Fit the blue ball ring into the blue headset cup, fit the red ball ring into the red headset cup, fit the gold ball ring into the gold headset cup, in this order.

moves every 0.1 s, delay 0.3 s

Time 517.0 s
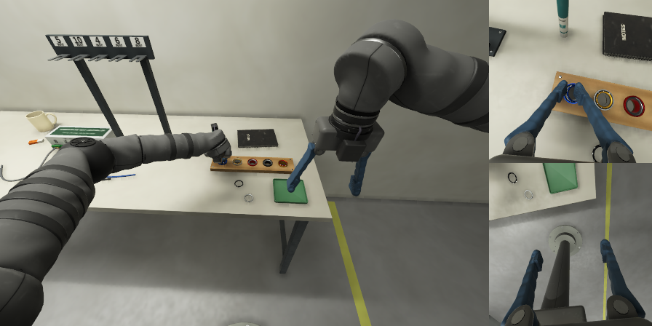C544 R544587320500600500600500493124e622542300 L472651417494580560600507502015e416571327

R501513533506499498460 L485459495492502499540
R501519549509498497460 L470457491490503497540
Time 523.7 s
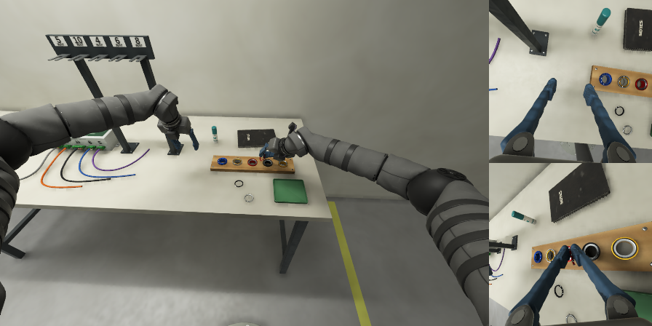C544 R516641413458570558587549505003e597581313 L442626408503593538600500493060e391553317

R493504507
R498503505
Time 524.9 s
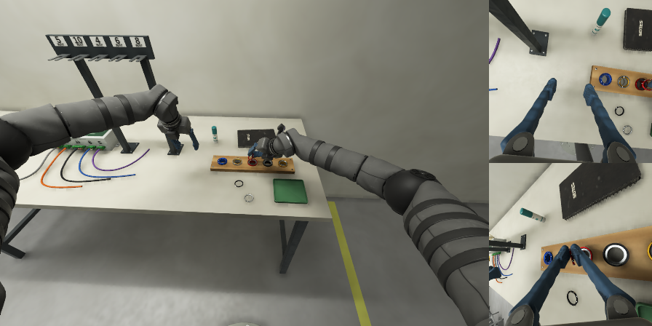C544 R508644416454568557585553506003e590583315 L442626408503593538600500493060e390553317

R498508499
R497504500500500500510
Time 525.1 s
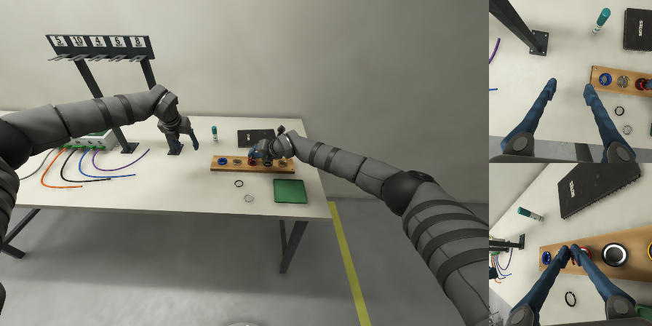C544 R509646416454568557585553506003e589585315 L442626408503593538600500493060e391553317

R498501500500500500509
R498500500
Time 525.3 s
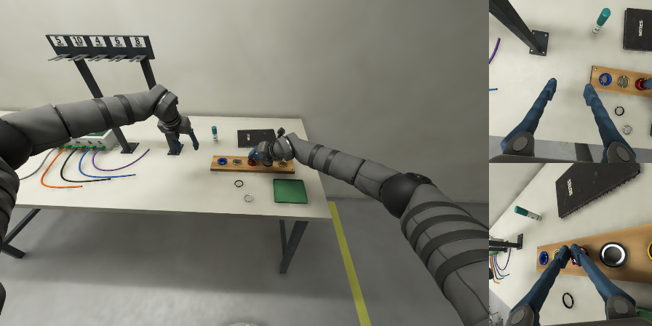C544 R508648416453568557585553506003e588586314 L442626408503593538600500493060e390553317

hold
hold
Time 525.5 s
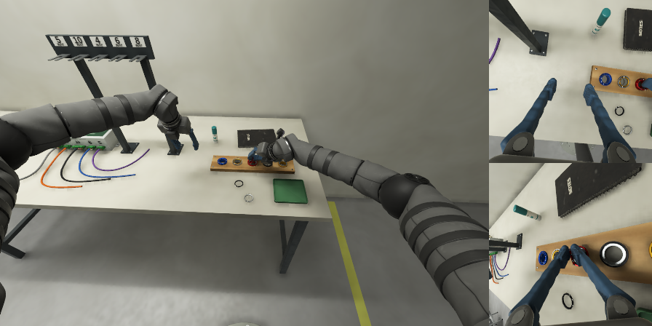C544 R508648416454568557585553506003e588586314 L442626408503593538600500493060e391553317

hold
hold
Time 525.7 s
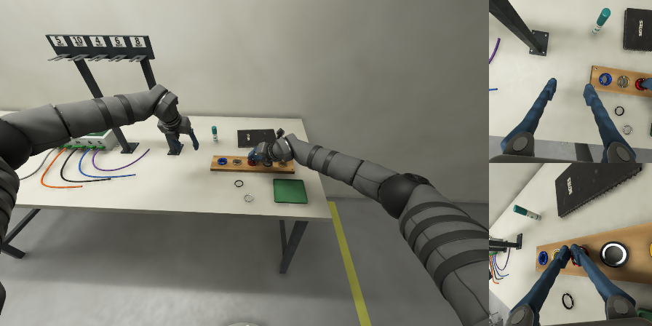C544 R508648416453568557585553506015e588586314 L442626408503593538600500493060e390553317

hold
R499502499500500492500
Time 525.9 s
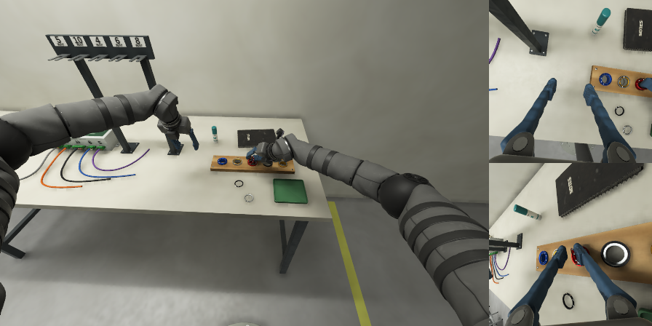C544 R508648416453568557585553506015e588586314 L442626408503593538600500493060e391553317

R498503498501500484500
R498503498501500479500
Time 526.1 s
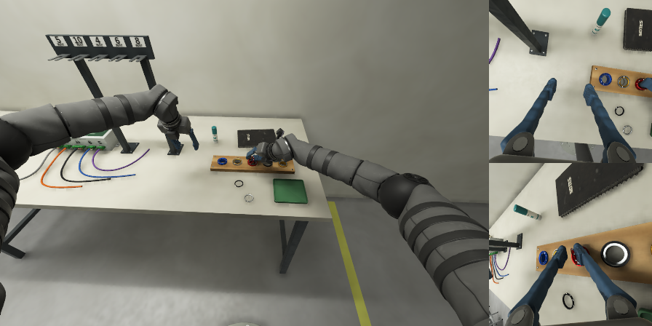C544 R508648416453568557585553506015e588586315 L442626408503593538600500493060e390553317

R502504499501501477500e478482511
R505504499501501477500
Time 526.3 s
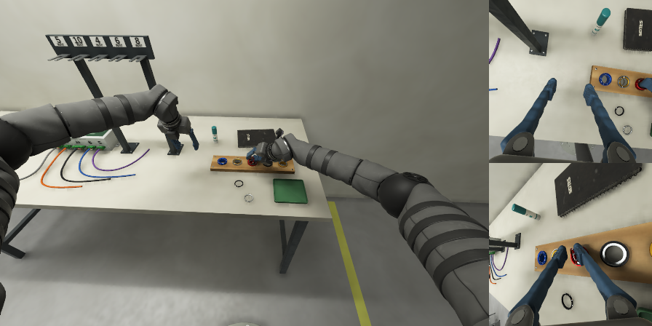C544 R507649416458571557588547507015e586584316 L442626408503593538600500493060e390553317

R507503499502501476500
R509503500502500476500
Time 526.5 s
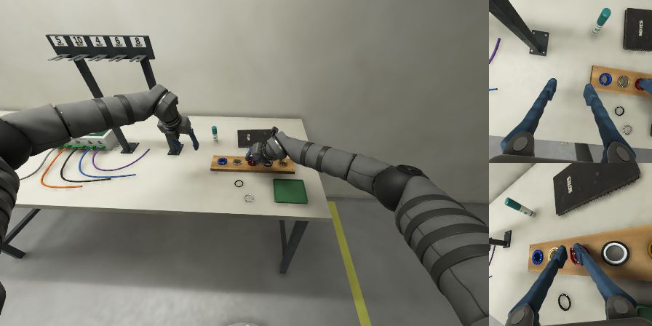C544 R507650416468575558594535507015e583581318 L442626408503593538600500493060e391553317

R510502500501500477500
R510502501501500480500
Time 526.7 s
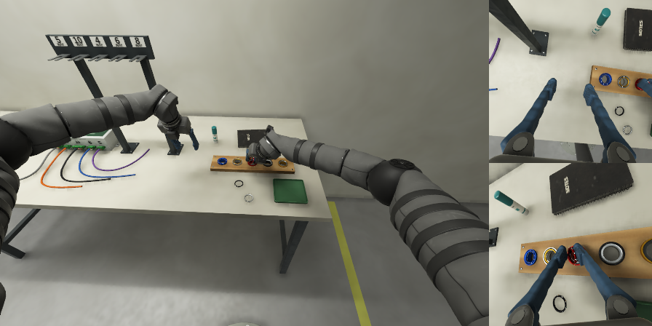C544 R508650415479578559597521507015e579578319 L442626408503593538600500493060e391553317

R508501500501501485500
R507501500501501490500
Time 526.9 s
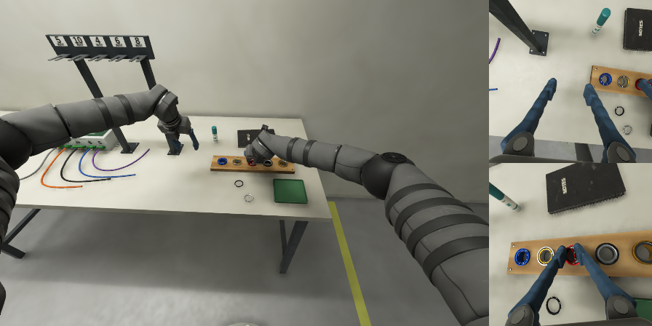C544 R510651416490579560599507507015e574575321 L442626408503593538600500493060e391553317

R506499500
R505491502500500497500
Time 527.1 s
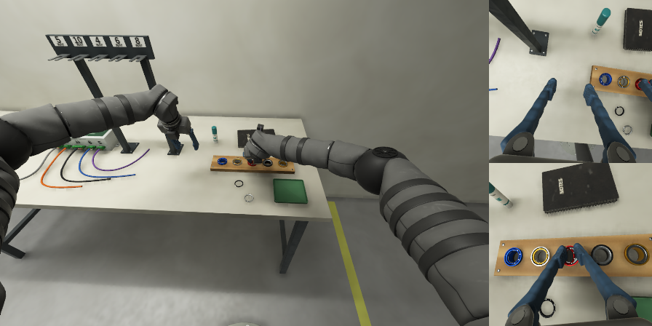C544 R512651416498580561600497507015e571573322 L442626408503593538600500493060e391553317

R502483502500499496506
R492478500500496495500
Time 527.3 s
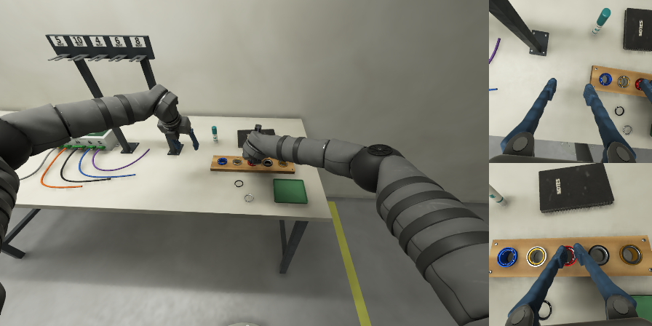C544 R513651416502579561600493506015e569572322 L442626408503593538600500493060e391553317

R480480497500492496500
R468485495500489496500
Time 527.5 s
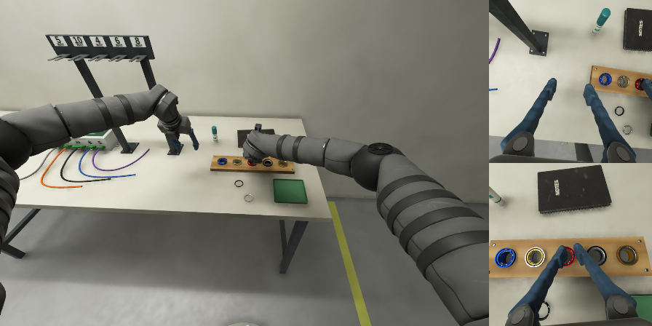C544 R513648416503579561599491507015e570570322 L442626408503593538600500493060e391553317

R461492495501487496500
R461498498501487496500
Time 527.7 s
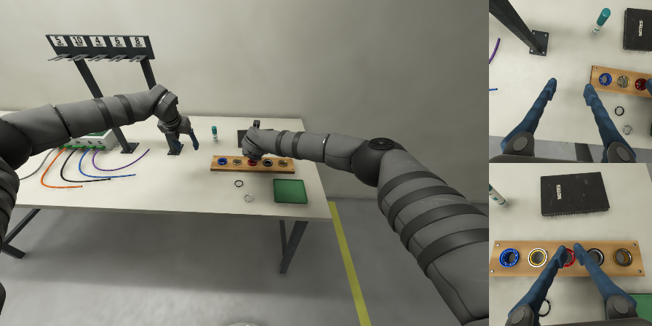C544 R511645416503579561599488511017e568567323 L442626408503593538600500493060e390553317

R466503502501489496500
R477506506500492498500
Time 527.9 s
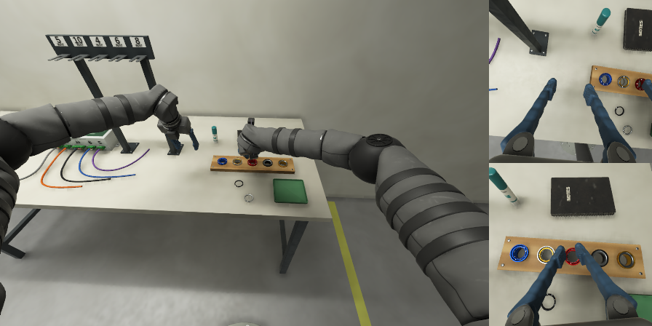C544 R504643415500579561597486518021e565566323 L442626408503593538600500493060e390553317

R488507508500496499500
R496505507
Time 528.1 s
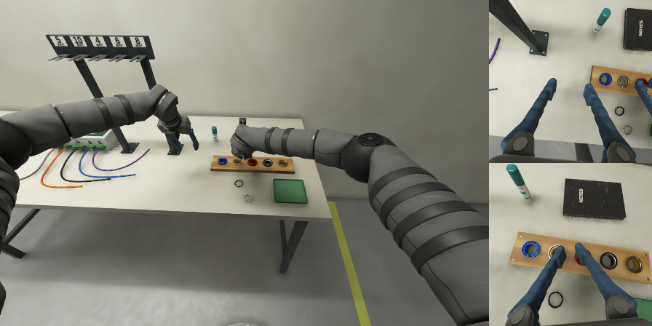C544 R498643415497579562595483525021e561567323 L442626408503593538600500493060e391553317

R499503505
hold
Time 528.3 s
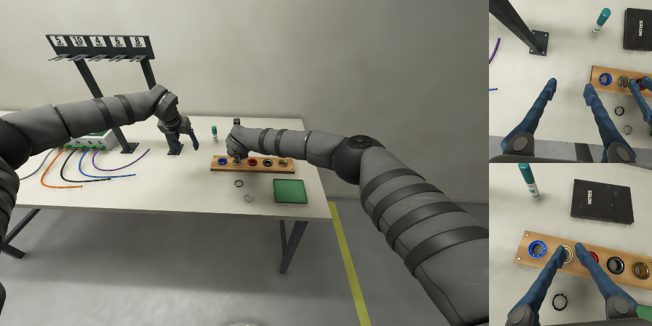C544 R495644416496579561594483528021e557568323 L442626408503593538600500493060e391553317

R500501501
hold
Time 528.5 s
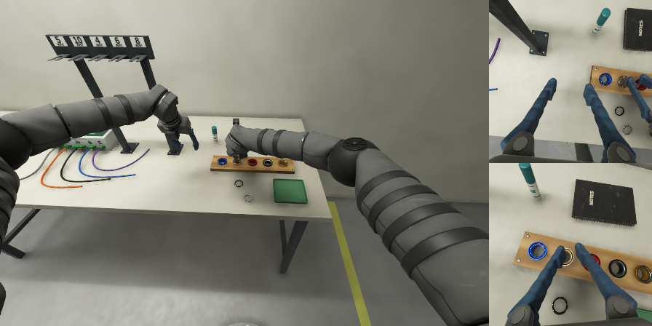C544 R495645417496579562594483528021e556569323 L442626408503593538600500493060e390553317

hold
hold
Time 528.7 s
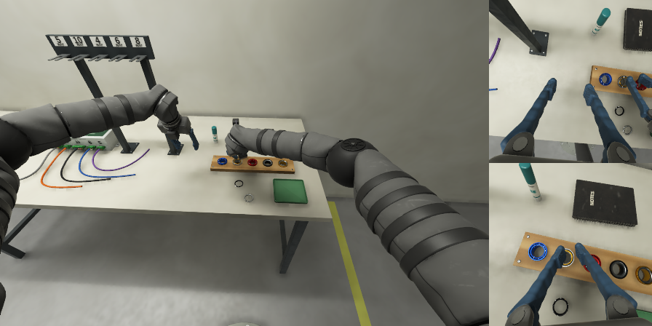C544 R495645417496579562594483528021e556569323 L442626408503593538600500493060e391553317

R500507500501500498500
R500514500501500497500
R499518500501500497500
R499516500e489506498
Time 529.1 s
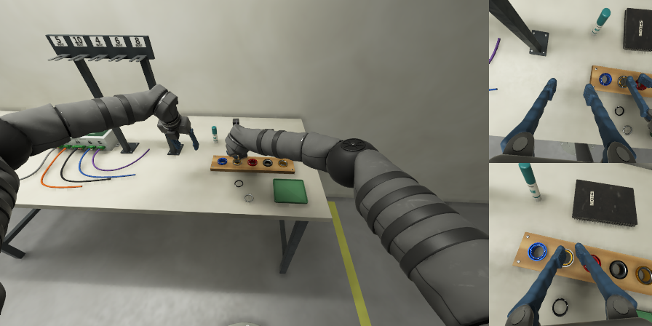C544 R495645418496579562594482528021e556569323 L442626408503593538600500493060e390553317

R497510499
R496505499
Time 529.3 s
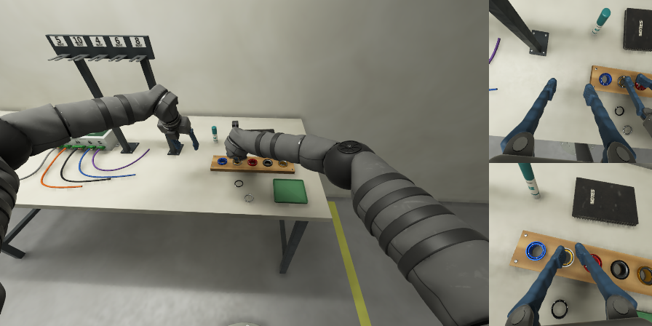C544 R495649418498578562594480528021e554571322 L442626408503593538600500493060e390553317

R496501499499500503500
R497499499498500507500
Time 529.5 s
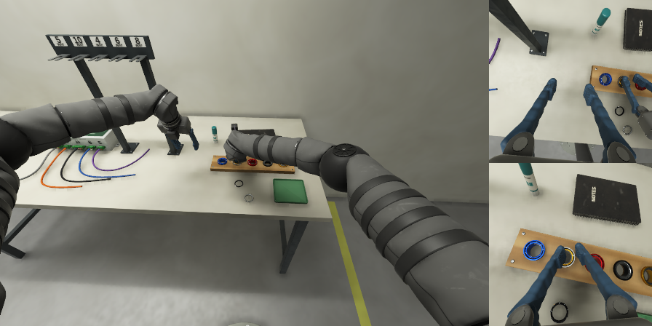C544 R495651417498578562594479528021e552572322 L442626408503593538600500493060e390553317

R497499499497500509500
R496498499497500510500
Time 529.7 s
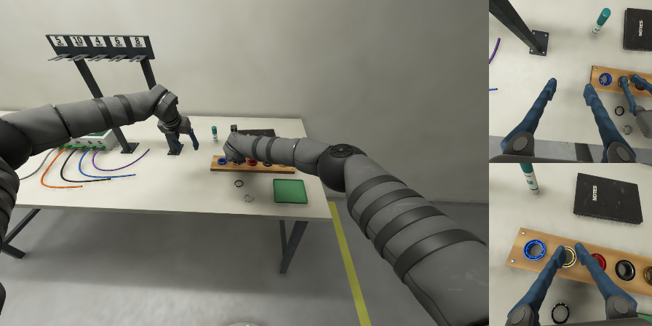C544 R494651417498578562594480528021e552572322 L442626408503593538600500493060e391553317

R495498498497500509500
R495498498497500509500
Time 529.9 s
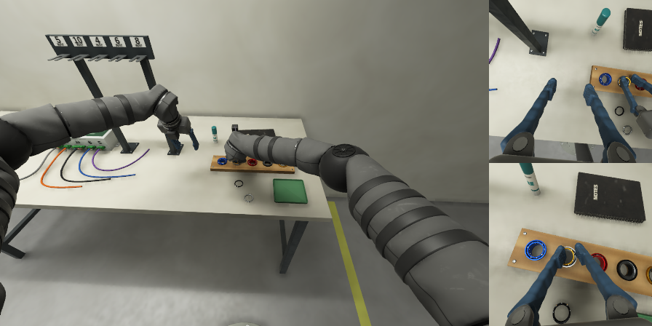C544 R494651417494579561595485528021e554572322 L442626408503593538600500493060e390553317

R496499499497500511500
R495498499496500514500
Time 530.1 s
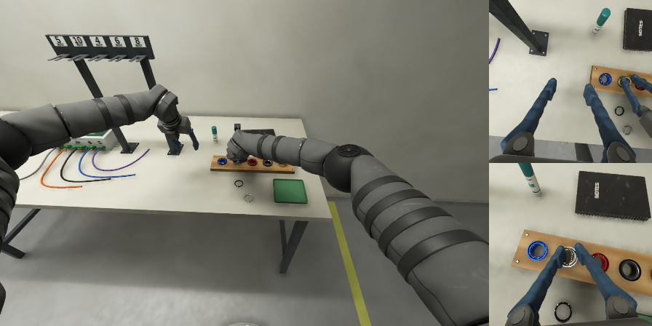C544 R493651417489580560595491528021e556572322 L442626408503593538600500493060e390553317

R494497498495500518500
R494495498494500521500
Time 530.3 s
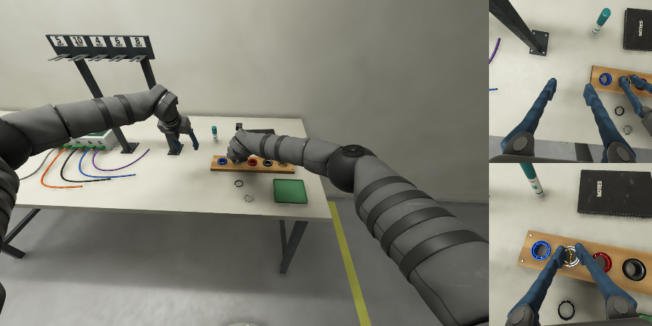C544 R492650417485580558596497528021e558573322 L442626408503593538600500493060e390553317

R496495499494499522500
R497494500494499521500
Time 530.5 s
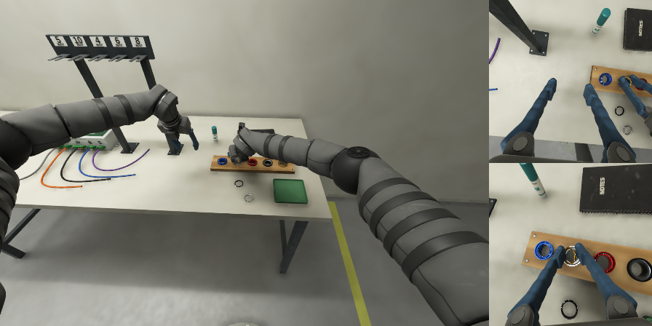C544 R491650416477580556596507528021e561574322 L442626408503593538600500493060e390553317

R500496500496500515500
hold
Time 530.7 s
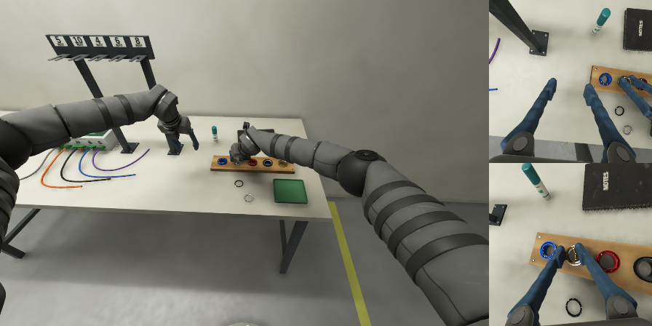C544 R490649416467578553594521528021e565577321 L442626408503592538600500493060e390553317

hold
R500500500500500501479
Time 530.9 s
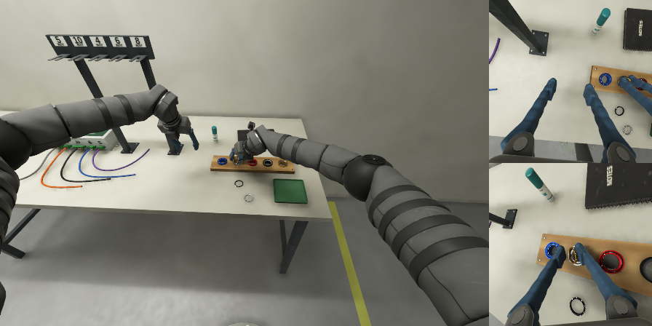C544 R490648416459576550591532527021e568579320 L442626408503592538600500493060e390553317

hold
hold
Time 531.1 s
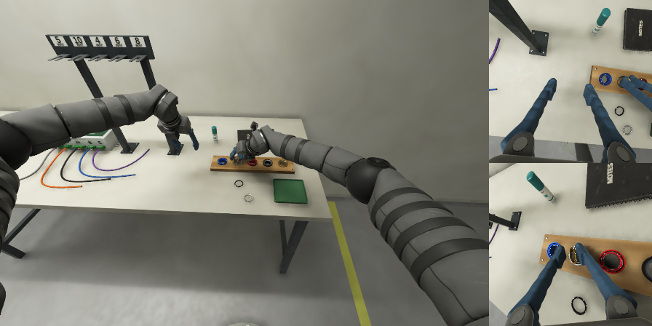C544 R490648416457575550590534527021e569580320 L442626408503593538600500493060e390553317

hold
hold
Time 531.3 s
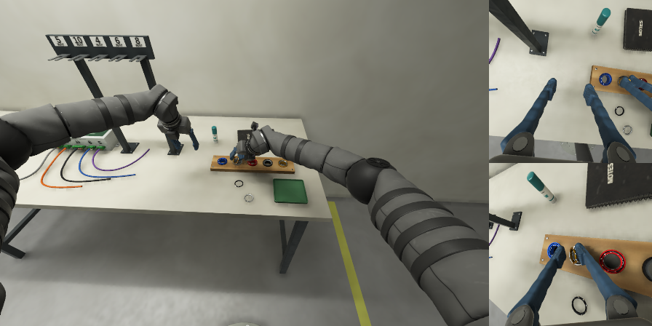C544 R490648416457575550590534527021e570580320 L442626408503593538600500493060e391553317

hold
hold
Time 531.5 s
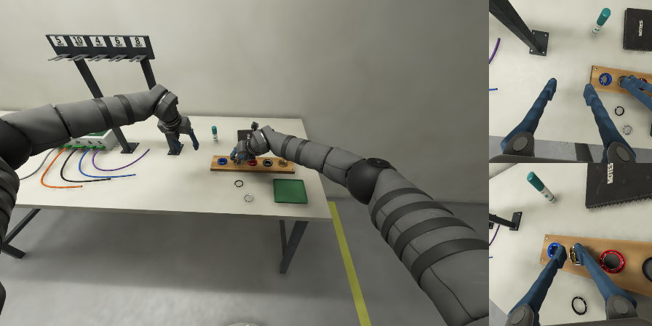C544 R490648416457575550590534527003e570580320 L442626408503593538600500493060e390553317

hold
R500494500
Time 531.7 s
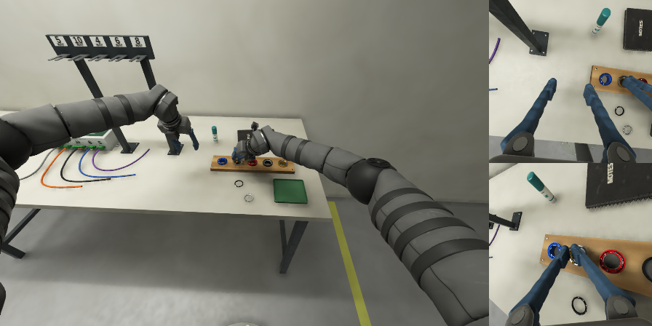C544 R490648416457575550590534527003e570580320 L442626408503593538600500493060e390553317

R502489500
R513484499500502501500
R527484497500505503500
R542487495499509505500
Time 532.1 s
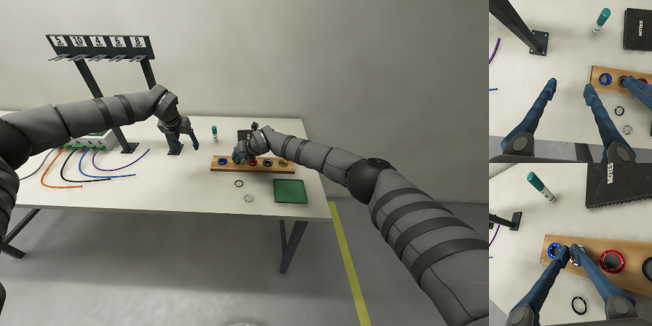C544 R490647416457575550590534527003e570579320 L442626408503593538600500493060e391553317

R552492494499511506500
R557495494499512507500
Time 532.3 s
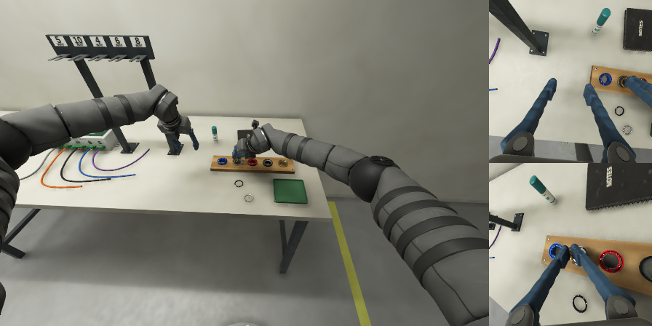C544 R492644416457575551590535525003e575578320 L442626408503593538600500493060e391553317

R559497494499512507500
R560499494499512507500
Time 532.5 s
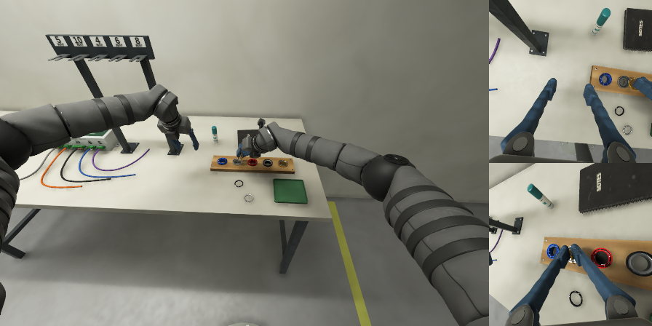C544 R500642415458573553590538520003e584577319 L442626408503592538600500493060e390553317

R560500494499513507500e546508476
R559500495499513507500
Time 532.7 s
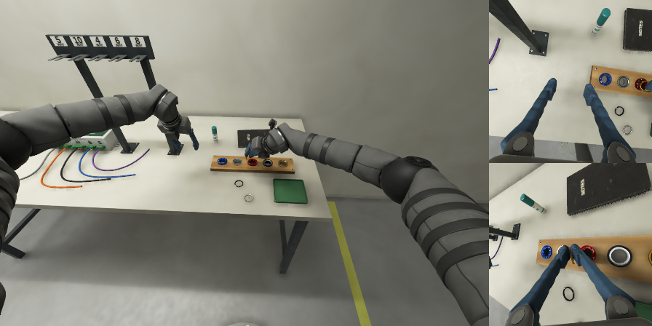C544 R510641414459572556590541513003e593577315 L442626408503592538600500493060e390553317

R557501497499512506500
R551502500500511505500
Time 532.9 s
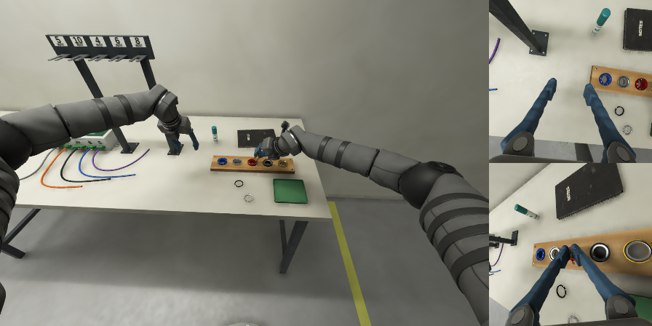C544 R520641413460571559589545506003e601578312 L442626408503592538600500493060e390553317

R543503502500509505500
R527504505500506503500
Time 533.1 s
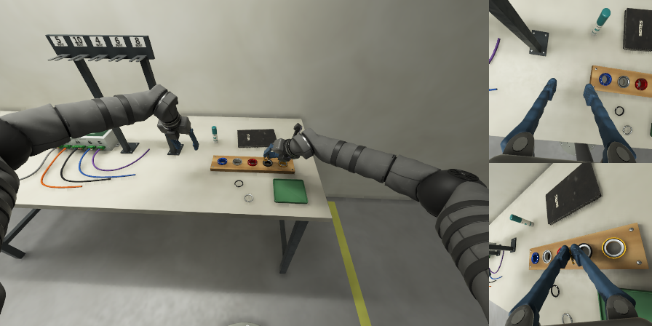C544 R531641412462569561587549499003e608579307 L442626408503592538600500493060e390553317

R512504508
R501504508500501500500
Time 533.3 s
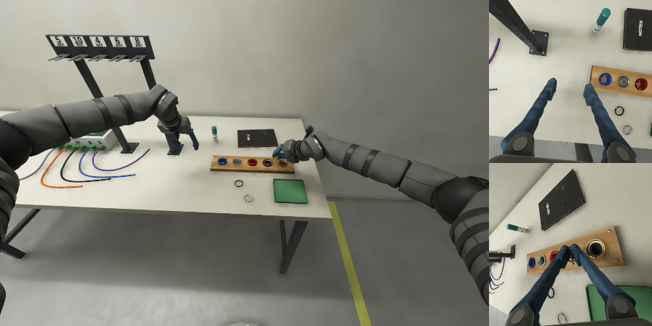C544 R539642412464568563586551493003e612580304 L442626408503592538600500493060e390553317

R498503506
hold
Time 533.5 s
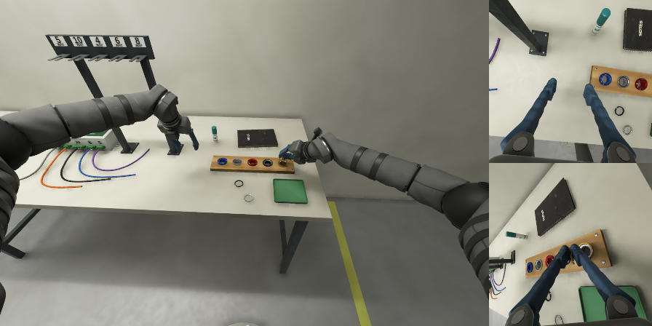C544 R544642413465568565584553490003e613581304 L442626408503592538600500493060e390553317

hold
hold
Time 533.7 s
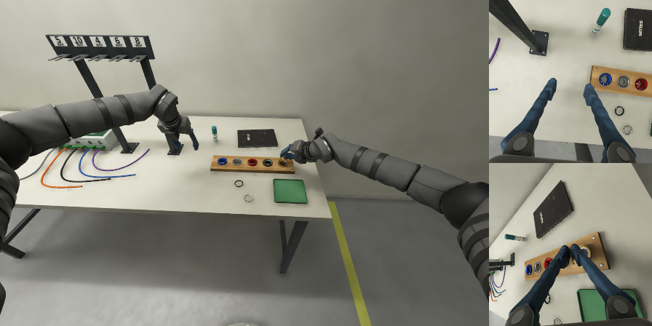C544 R544643414465568565584553490003e612581304 L442626408503593538600500493060e390553317

R501507500
R502514500
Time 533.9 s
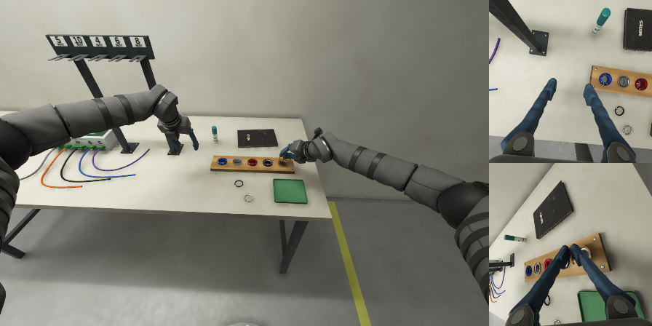C544 R544643415465568565584553490003e612581304 L442626408503593538600500493060e391553317

R502517500
R500513500
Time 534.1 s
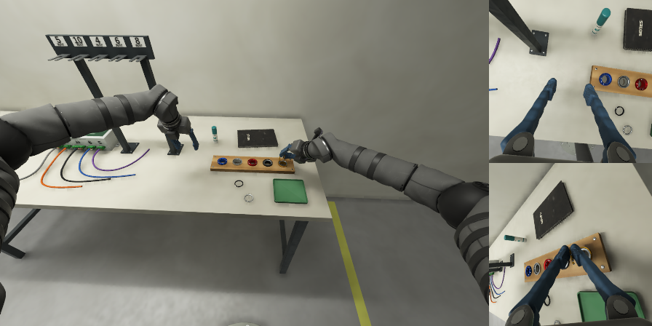C544 R544643415465568565584553490003e612581304 L442626408503593538600500493060e391553317

R498507501
R497504500500500500510
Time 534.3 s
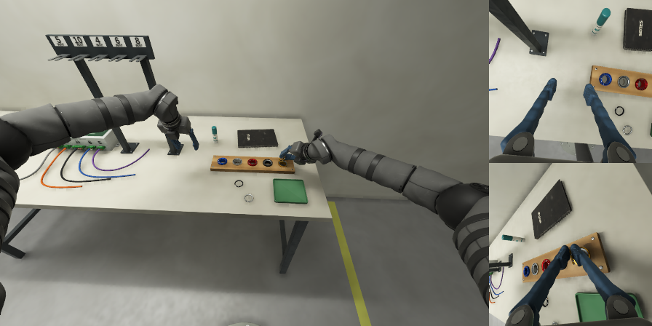C544 R544647415465568565584553490003e611583304 L442626408503593538600500493060e391553317

R497502500500500500509
hold
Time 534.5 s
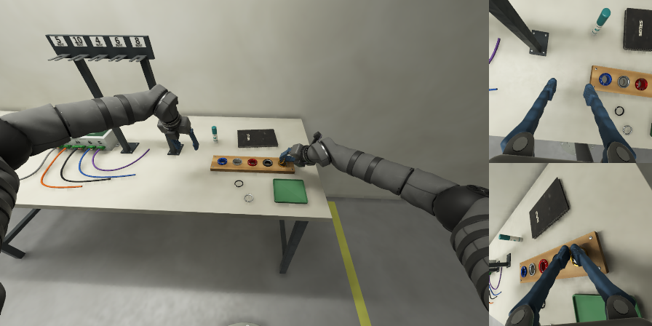C544 R544648415465568565584553490003e611584304 L442626408503593538600500493060e390553317

hold
hold
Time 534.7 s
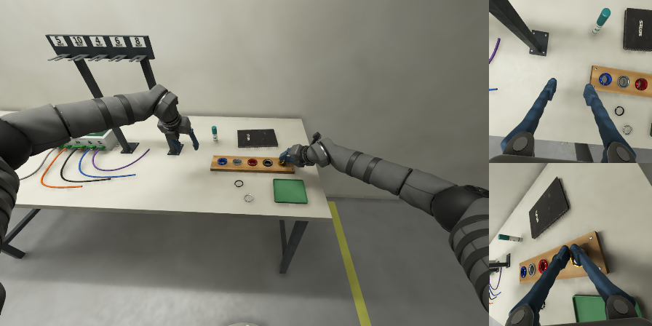C544 R544648415465568565584553490003e610584304 L442626408503593538600500493060e390553317

hold
hold
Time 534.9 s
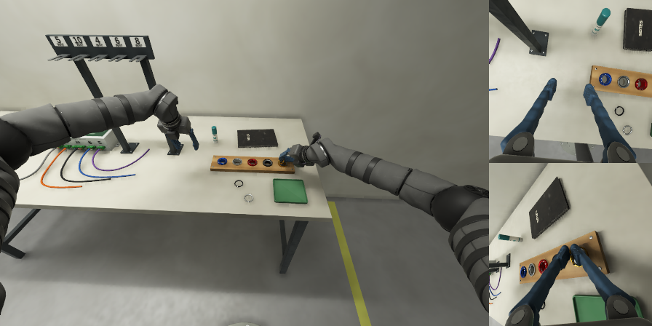C544 R543649415465568565584553490015e610584305 L442626408503593538600500493060e390553317

hold
hold
